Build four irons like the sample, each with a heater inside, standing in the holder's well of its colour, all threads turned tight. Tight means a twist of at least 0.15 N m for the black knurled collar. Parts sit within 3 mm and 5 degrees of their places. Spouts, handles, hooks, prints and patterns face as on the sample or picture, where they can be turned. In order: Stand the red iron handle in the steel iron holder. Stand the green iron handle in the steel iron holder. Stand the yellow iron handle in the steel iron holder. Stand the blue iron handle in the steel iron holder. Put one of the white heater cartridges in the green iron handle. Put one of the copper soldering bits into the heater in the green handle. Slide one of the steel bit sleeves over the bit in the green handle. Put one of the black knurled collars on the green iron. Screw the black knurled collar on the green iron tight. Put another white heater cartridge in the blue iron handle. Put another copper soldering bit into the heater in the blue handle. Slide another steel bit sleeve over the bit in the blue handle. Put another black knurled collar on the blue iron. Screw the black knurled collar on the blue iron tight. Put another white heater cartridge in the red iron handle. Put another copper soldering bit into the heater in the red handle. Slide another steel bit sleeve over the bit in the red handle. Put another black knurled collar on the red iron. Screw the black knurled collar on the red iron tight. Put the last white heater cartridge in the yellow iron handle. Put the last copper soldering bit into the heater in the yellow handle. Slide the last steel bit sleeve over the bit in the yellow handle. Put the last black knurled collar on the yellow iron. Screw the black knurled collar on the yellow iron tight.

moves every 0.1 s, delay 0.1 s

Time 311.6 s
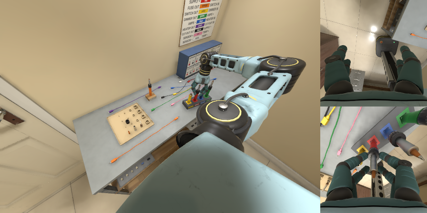C549 R566622382498600490597500477021t518482631i519519631m481516631r481484631e590547317 L393573227500600500562500579112t519566631i519434631m481434631r481566631e404531152 E448550

R497499500500526500500t500524487i500463477m500466478r500534478
R495499502500542500500m500473482r500527482
R493499504500554500500t500523489i500464478m500477485r500523485
R493499505501561500500e501500499
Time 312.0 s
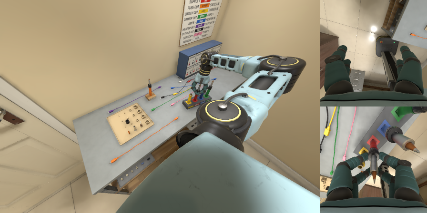C549 R564622383495599491583499444016t518484629i519517630m481505626r481495626e590546317 L393573227500600500562500579112t519566631i519434631m481434631r481566631e404531152 E448550

R495499506501563500500e502502498
R497499508501564500500
R499499508500564500500
R501499508500564500500
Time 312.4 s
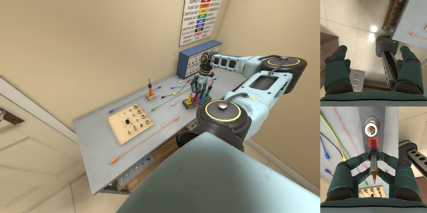C549 R562622386491600498518500402016t518484629i519517630m481505626r481495626e590546317 L393573227500600500562500579112t519566631i519434631m481434631r481566631e404531152 E448550

R502499508501563500500
R503499506501554500500t501522490i500465479m500478486r500522486e501500499
R503498504501543500500e501500499
R503499502500526500500
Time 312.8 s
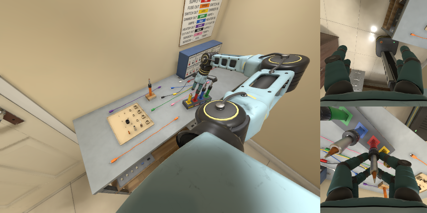C549 R563622389492600505448500415016t518484629i519517630m481505626r481495626e590545316 L393573227500600500562500579112t519566631i519434631m481434631r481566631e404531152 E448550

hold
Rt500519492i500469483m500482489r500518489
Rt500513496i500477490m500490495r500511495
Rt500508498i500484494m500496499r500504499
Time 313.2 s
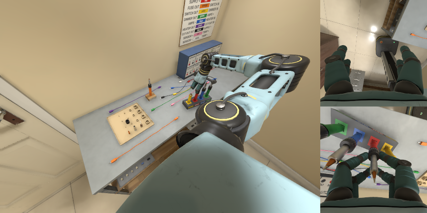C549 R564622390493600506435500424017t519483630i519517630m481505627r481494627e590545316 L393573227500600500562500579112t519566631i519434631m481434631r481566631e404531152 E448550

Rt500507498i500488496m500497499r500503499
R500499499500499500500t500503499i500496499m500498499r500502499
R500499498500498500500t500500499i500501500m500500499r500500499
Rt500497499i500503499m500502499r500498499
R500499498501497500500t500497500i500503500m500503500r500497500
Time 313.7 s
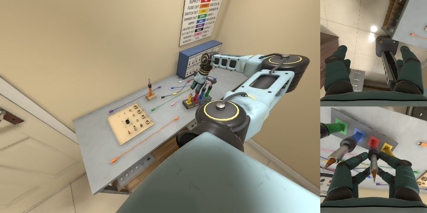C549 R564622390493600506436500423022t519481630i519519631m481507627r481492627e590545316 L393573227500600500562500579112t519566631i519434631m481434631r481566631e404531152 E448550

R499499497501488500500
R498499496500475500500m500507501r500493501
R497499494500459500500i500501500m500510502r500491502
R497499492500447500500t500499501i500501500m500510503r500490503
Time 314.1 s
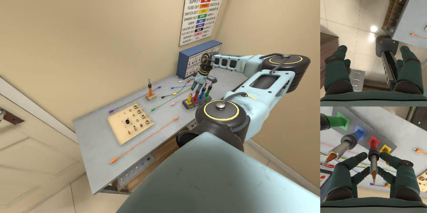C549 R563622389491600504459500409025t519479630i519521631m481513628r481487628e590545316 L393573227500600500562500579112t519566631i519434631m481434631r481566631e404531152 E448550

R499499490500440500500i500501500m500508503r500492503e500505501
R500499489500438500500t500499500i500501500m500505502e500505501
R502498489500437501500t500499500m500503501r500497501e500505501
R504499490500437500500r500498500e499502502
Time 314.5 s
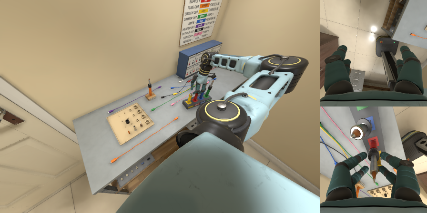C549 R563621385491600496543500410028t519478631i519522631m481521631r481479631e590546317 L393573227500600500562500579112t519566631i519434631m481434631r481566631e404531152 E448550

R506499491500437500500m500502500e499502502
R506499492500439500500r500499500e499502502
R506499494500447500500
R505499496500458500500t500505500i500495500m500496500r500504500
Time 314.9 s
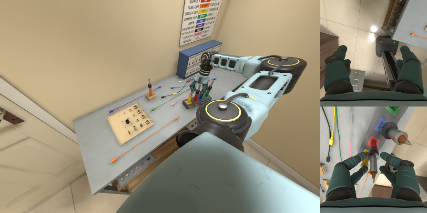C549 R565621382496600491589500454028t519478631i519522631m481523631r481478631e590547317 L393573227500600500562500579112t519566631i519434631m481434631r481566631e404531152 E448550

R504499498500474500500
R502499498500487500500t500505500r500504500
R501499498500495500500t499500500i500500501m500496500r500504500
R500499499500501500500t500501500i500499500m500500501r500500501
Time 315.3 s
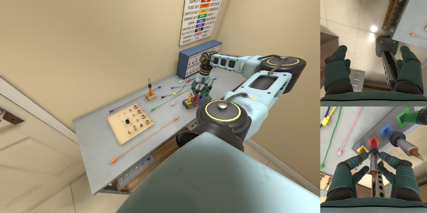C549 R566621382498600490597500477022t519482631i519520631m481518631r481482631e590547317 L393573227500600500562500579112t519566631i519434631m481434631r481566631e404531152 E448550

R499499499500512500500t500511496i500482493m500485494r500515494
R497500500500526500500t500522490i500467482m500471484r500529484
R495499502500542500500t500527486i500460475m500465477r500535477
R494499504500554500500t500524488i500464479m500478486r500522486e501500498
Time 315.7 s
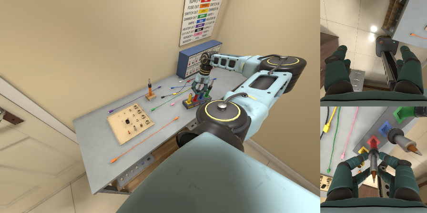C549 R565622383495599491587500451016t518484630i519517631m481505626r481495626e590546317 L393573227500600500562500579112t519566631i519434631m481434631r481566631e404531152 E448550

R494499505500561500500t500523489i500465480m500480488r500520488e501502499
R495499506500563500500t500522490i500466481m500481489r500519489e501501499
R496499507500564500500t500521490i500467482m500482490r500518489e501498498
R498499508501564500500t501521491i500468483m500483490r500517490e501496498
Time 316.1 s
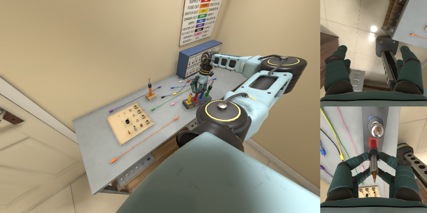C549 R563622385490599497528499404016t518484630i519517631m481505626r481495626e590546317 L393573227500600500562500579112t519566631i519434631m481434631r481566631e404531152 E448550

R500499508501564500500t501520491i500469484m500484491r500516491e501498499
R502499508500563500500t500519492i500470485
R503499506500554500500i500471485m500485492r500515492
R504499504500543500500t500514494i500478490m500489494r500511494
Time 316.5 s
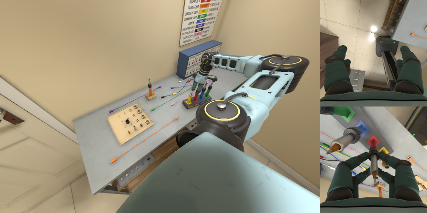C549 R563622389491600504453499411017t518484630i519517631m481506626r481495626e590545316 L393573227500600500562500579112t519566631i519434631m481434631r481566631e404531152 E448550

R503499502500525500500t500505498i500492497m500496498r500504498
R501499500500510500500t501499500i500501500m500501500r500499500
Rt501497500i500503500m500503500r500497500
R500499498500497500500t500496500i500504500m500504500r500496500
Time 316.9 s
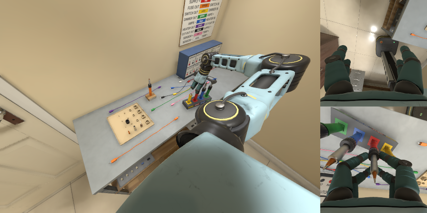C549 R563622390492600506436499423021t519482630i519519631m481508627r481493627e590545316 L393573227500600500562500579112t519566631i519434631m481434631r481566631e404531152 E448550

R499499497500487500500t500497500
R498499496500474500500i500501500m500506501r500494501
R497499494501459500500i500501500m500508503r500491503e501504499
R498499491501447500500t500499500m500509503r500490503e501505500
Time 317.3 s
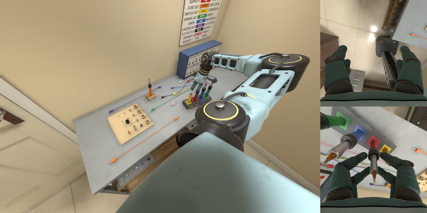C549 R563622389491600504459500409026t519479630i519522631m481513628r481487628e590545317 L393573227500600500562500579112t519566631i519434631m481434631r481566631e404531152 E448550

R499499490500440500500t500499501m500508503r500492503e500505501
R500499489500438500500m500506502r500494502e499503502
R502499490500437500500e499503502
R504499490500437500500e500503500
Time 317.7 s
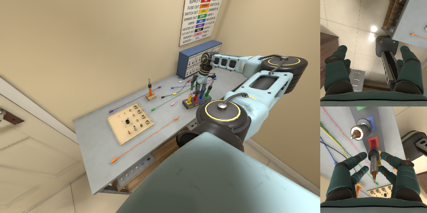C549 R563622385491600497534500406028t519478631i519522631m481521631r481479631e590546317 L393573227500600500562500579112t519566631i519434631m481434631r481566631e404531152 E448550

R505499491500437500500
R506499493500439500500
R506499495500447500500m500501500
R505498496499459500500t500506500i500495500m500495500r500506500
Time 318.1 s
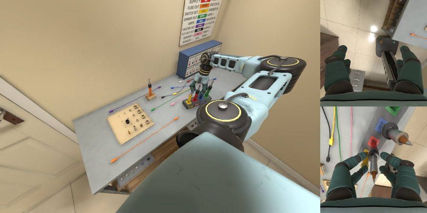C549 R565622383496600491589500455028t519478631i519522631m481522631r481478631e590547317 L393573227500600500562500579112t519566631i519434631m481434631r481566631e404531152 E448550

R504499497500474500500t500504499i500496499m500496499r500504499
R502499498500487500500t500512496i500482494m500482494r500518494
Rt500501500i500501500m500496500r500504500
Rt500499501i500502501m500499502r500502502
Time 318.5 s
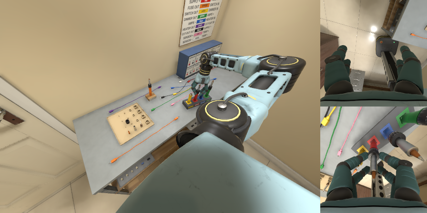C549 R566622382498599490597500477019t519482630i519518630m481511628r481489628e590547317 L393573227500600500562500579112t519566631i519434631m481434631r481566631e404531152 E448550

Rm500501503r500499503
R500499499500502500500t500505498i500492497m500495498r500505498
R499499499500512500500t500518492i500474489m500477488r500523488
R497499500500525500500t500527486i500461478m500466477r500534477
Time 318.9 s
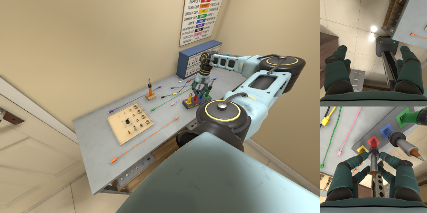C549 R566622382498599490596500473018t519484630i519518630m481507628r481494628e590547317 L393573227500600500562500579112t519566631i519434631m481434631r481566631e404531152 E448550

R495499502500542500500t500528485i500460475m500469477r500531477e501503499
R493499504501554500500t500527486
R494499505501561500500
R495499506501563500500m500471479
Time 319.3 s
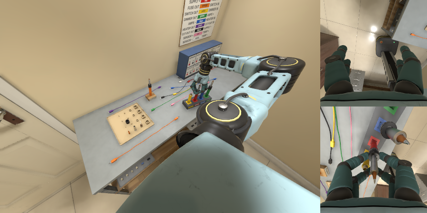C549 R563622384493600493563500423016t519485630i519517630m481505627r481495627e590547317 L393573227500600500562500579112t519566631i519434631m481434631r481566631e404531152 E448550

R497499507500564500500
R498499508500564500500e501499498
R500499508500564500500e501499498
R502499508501563500500e501498498
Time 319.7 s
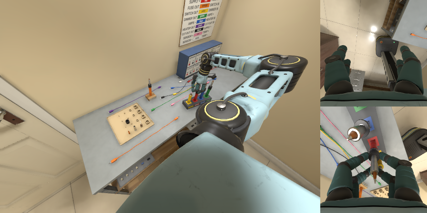C549 R562622387490600500488499401016t519485630i519517630m481505627r481495627e590546317 L393573227500600500562500579112t519566631i519434631m481434631r481566631e404531152 E448550

R503499506501554500500e501497498
R504499504500543500500e500499500
R503499502500526500500
hold
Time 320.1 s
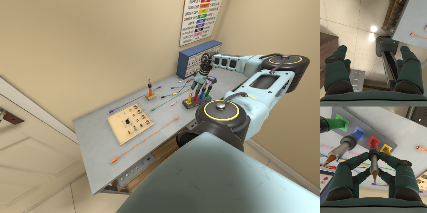C549 R564622390492600506437500423016t519485630i519517630m481505627r481495627e590545316 L393573227500600500562500579112t519566631i519434631m481434631r481566631e404531152 E448550

hold
R500499499
hold
Rt500520491i500469483m500477485r500523485
R500499499500499500500t500507498i500488496m500492496r500508496
R500499499500498500500t500499500i500501500m500501500r500499500
Rt500497500i500503500m500503500r500497500
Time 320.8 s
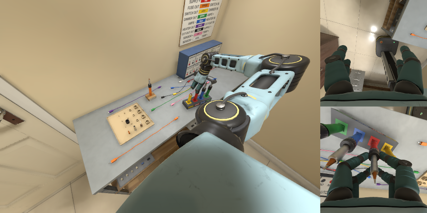C549 R564622390492600506435500424018t519484630i519518630m481506628r481495628e590545317 L393573227500600500562500579112t519566631i519434631m481434631r481566631e404531152 E448550

R500499498501497500500t500495500i500505500m500505500r500495500
R499499497501487500500t500494500i500506500m500511502r500489502
R498499495500473500500i500504500m500512502r500488502
R497499493500455500500t500499500i500500501m500510502r500489502
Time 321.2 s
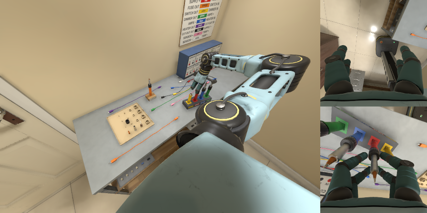C549 R563622389492600506443500418029t519478630i519523631m481513629r481487629e590545316 L393573227500600500562500579112t519566631i519434631m481434631r481566631e404531152 E448550

R497499491500442500500t500500501m500507502
R499499489500434500500r500496501e500505501
R501499488500432500500i500499500e500507502
R503499489500432501500
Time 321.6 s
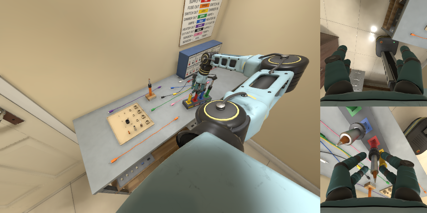C549 R562622386491600499512500401029t519477631i519523631m481522631r481479630e590546317 L393573227500600500562500579112t519566631i519434631m481434631r481566631e404531152 E448550

R505499490500432500500
R506499491500432500500
R508499493500433500500
R508499495500442500500e499502502
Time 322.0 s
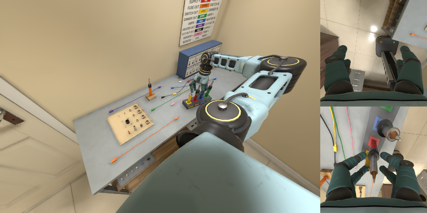C549 R564622383495600492583500444029t519477631i519522631m481522631r481478631e590547317 L393573227500600500562500579112t519566631i519434631m481434631r481566631e404531152 E448550

R507499496500454500500t500506500i500494500m500494500r500505500e500503501
R504499497500471500500t500504499i500495499m500496499r500503499
R502499498500486500500t500512495i500482493m500482493r500517494
R501499499500495500500t500501500i500499500m500495500r500504500
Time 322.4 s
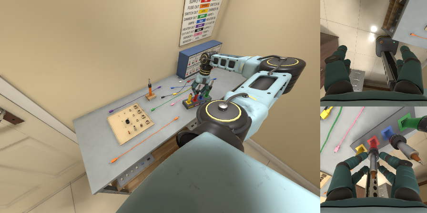C549 R567622382499599490600500493022t519481631i519519631m481518631r481481630e590547317 L393573227500600500562500579112t519566631i519434631m481434631r481566631e404531152 E448550

Rt500498501i500501501
Rm500502503r500498503
R500499499500502500500m500499502r500501502
R498499499500511500500t500509497i500487495m500490496r500510496
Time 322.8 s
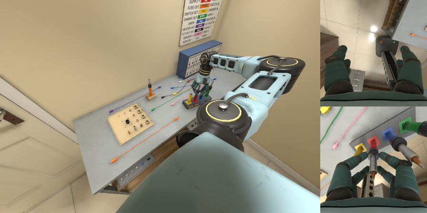C549 R567622382500599490600500495023t519480631i519519631m481513631r481486631e590547317 L393573227500600500562500579112t519566631i519434631m481434631r481566631e404531152 E448550

R497499499500523500500t500520492i500471486m500475486r500525487
R495499500500538500500t500529485i500460474m500465474r500535475
R494499502500549500500i500460473
R493499503500555500500i500460473e501500498
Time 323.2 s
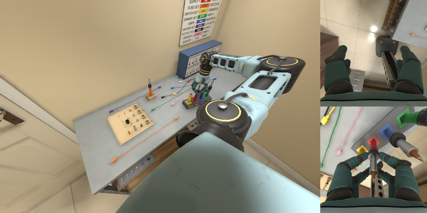C549 R565622382497599490593500463017t519484630i519517631m481504627r481495627e590547317 L393573227500600500562500579112t519566631i519434631m481434631r481566631e404531152 E448550

R494499504501557500500e502503498
R495499505501558500500
R496499506501558500500
R498499507500558500500
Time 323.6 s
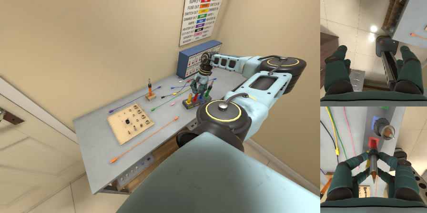C549 R563622385491600495546500411016t518484630i519516630m481504627r481495627e590547317 L393573227500600500562500579112t519566631i519434631m481434631r481566631e404531152 E448550

R499499507500556500500
R500499506500549500500
R501499504500539500500e501501499
R501498502500524500500e501502499
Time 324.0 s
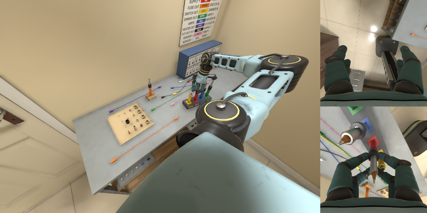C549 R562622387490600501482499402016t518484630i519516630m481504627r481495627e590545317 L393573227500600500562500579112t519566631i519434631m481434631r481566631e404531152 E448550

hold
hold
hold
hold
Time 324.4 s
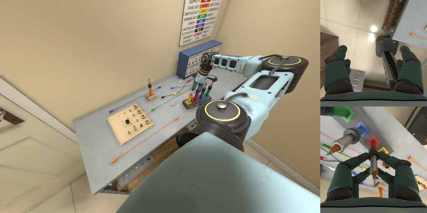C549 R563622388490600502468499405016t518484630i519516630m481504627r481495627e590546316 L393573227500600500562500579112t519566631i519434631m481434631r481566631e404531152 E448550

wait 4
R501498500501511500500
R502498501501522500500
R503498502500529500500
R503498502500529500500
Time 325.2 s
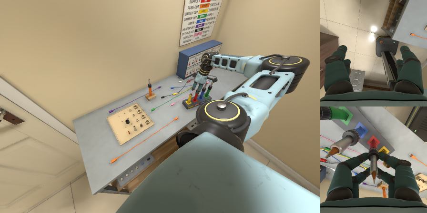C549 R563622389491599504454500411016t518484630i519516630m481504627r481495627e590545316 L393573227500600500562500579112t519566631i519434631m481434631r481566631e404531152 E448550

R502498501500520500500
hold
R500498499500504500500
R500498499
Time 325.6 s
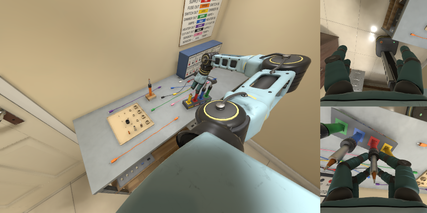C549 R564622389492600506436499424016t518484630i519516630m481504627r481495627e590545316 L393573227500600500562500579112t519566631i519434631m481434631r481566631e404531152 E448550

Ri499460473
Rt501522489i499464478m500474482r500526482
R500498498501499499500t500510497i499484494m500488494r500512494
Rt500499500i500501500m500501500r500499500
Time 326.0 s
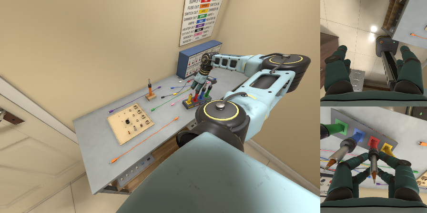C549 R564622389492600506435500424017t518484630i519516631m481505628r481494628e590545316 L393573227500600500562500579112t519566631i519434631m481434631r481566631e404531152 E448550

R500498499500499500500t500497500i500503500m500503500r500497500
R500499499500499500500t500496500i500504500m500504500r500496500
R499499498500490500500t500497500i500503500m500503500r500497500
R498499496500477500500
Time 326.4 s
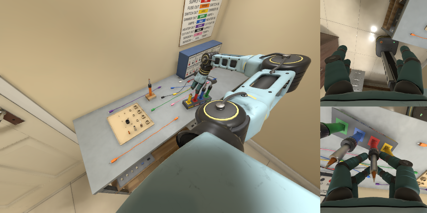C549 R564622389492600506439500421025t517480630i519521631m481509628r481491628e590545316 L393573227500600500562500579112t519566631i519434631m481434631r481566631e404531152 E448550

R497499493500460500500t501500500m500510502r500491502e500504501
R497499491500447500500t501499500i500501500m500511502r500490502e500505501
R499499490500439500500t501499501m500510502r500490502e500506501
R501499490500436500500i500501500m500507502
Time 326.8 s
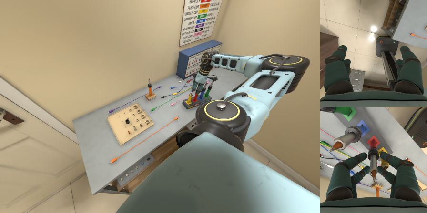C549 R563621387490600500493500400027t518478630i519522631m481518630r481482630e590546316 L393573227500600500562500579112t519566631i519434631m481434631r481566631e404531152 E448550

R502499490500436500500r500496501
R503499490500436500500
R504499491500444500500
R505499494500454501500t500504500i500497500m500496500r500502501e500502500
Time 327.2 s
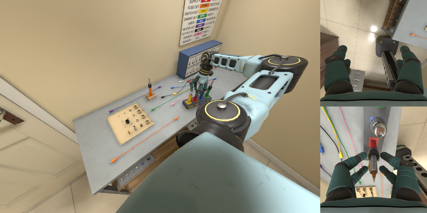C549 R564621384493600494566500425028t519478631i519522631m481522631r481478631e590546317 L393573227500600500562500579112t519566631i519434631m481434631r481566631e404531152 E448550

R504499496500470500500t500511500i500489500m500495500r500510500e500504501
R502499498500484500500t500505500m500495500r500510500
Rt500500499i500500499m500495500r500505500
R500500498500498500500t500499499i500501499m500495500r500504500
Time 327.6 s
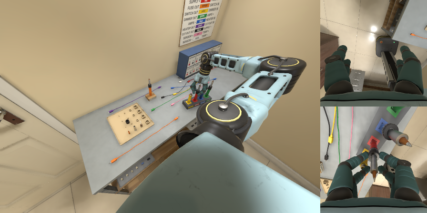C549 R564621383495600492584500445021t519481632i519518632m481517631r481487631e590547317 L393573227500600500562500579112t519566631i519434631m481434631r481566631e404531152 E448550

Rt500502499i500498499m500497500r500500499
R500499499500501500500t500511496i500482494m500487494r500513494
R499499500500510500500t500521491i500467484m500474485r500527484
R498499501500523500500t500529484i500457472m500464474r500536474
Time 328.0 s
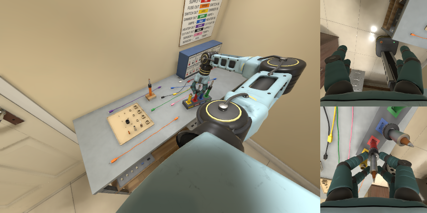C549 R564622383495599492582500443017t519483630i519517631m481506628r481495627e590547317 L393573227500600500562500579112t519566631i519434631m481434631r481566631e404531152 E448550

R496499503500539500500m500471478r500530478
R496499505500552500500t500528485r500528479
R496499506501553500500e501500499
R498498505501546500500t501527486
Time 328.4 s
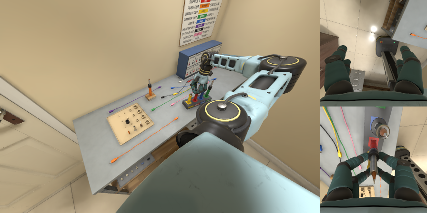C549 R563622385491600495540499408016t518484630i519516631m481506627r481496627e590546317 L393573227500600500562500579112t519566631i519434631m481434631r481566631e404531152 E448550

R499498503501530500500
hold
R500499499500505500500
hold
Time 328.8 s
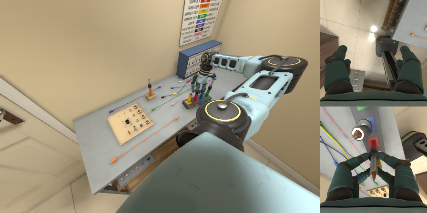C549 R563622386490600498515500401016t518484630i519516631m481506627r481496627e590546316 L393573227500600500562500579112t519566631i519434631m481434631r481566631e404531152 E448550

hold
R500499497500490500500
R501499496500480500500t501521490i500467481m500477485r500522485
R501499495500477500500t500507498i500488496m500492496r500508496
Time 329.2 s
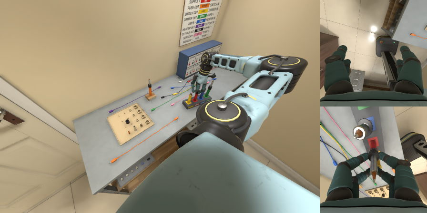C549 R563622386491600497526499403016t518484630i519516631m481506627r481496627e590546317 L393573227500600500562500579112t519566631i519434631m481434631r481566631e404531152 E448550

R501499496500481500500t500499500i500501500m500501500r500499500
R501499497500488500500t500497500i500503500m500503500r500497500
Rt500495500i500505500m500504500r500495500
R500499498t500494500i500505499m500510501r500488502
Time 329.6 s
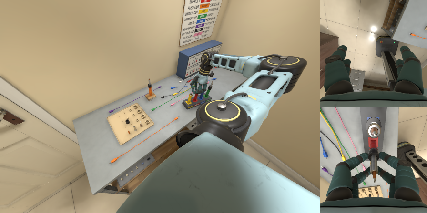C549 R563622385492600495543499410023t518481630i519520631m481509628r481493627e590546317 L393573227500600500562500579112t519566631i519434631m481434631r481566631e404531152 E448550

Ri500503500m500511503r500487503
Rt501499501m500510503r500489503
R500498499r500493502
R500495499m500504501r500496501
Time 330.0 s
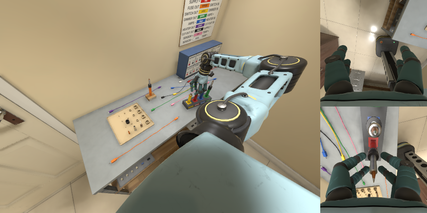C549 R563622385492600495543499410030t519477631i519523631m481520631r481480630e590546317 L393573227500600500562500579112t519566631i519434631m481434631r481566631e404531152 E448550

R500489499t500503500i500497500m500499500r500500501
R501480499t500506498i500491497m500491497r500508498
R500472498t500502500i500497500m500498500r500501500
R497468497500501501500t500507498i500489497m500490497r500510497e504498493
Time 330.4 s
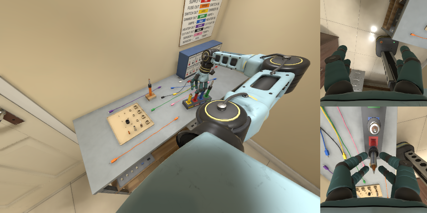C549 R563616385492600495543499410020t519481630i519518630m481516630r481483630e591545316 L393573227500600500562500579112t519566631i519434631m481434631r481566631e404531152 E448550

R491469494500503501500t500499501i500502501m500503501r500497501e503500496
R480475489500506501500e503501496
R467483483500510501500
R455490477499514502500m500503501
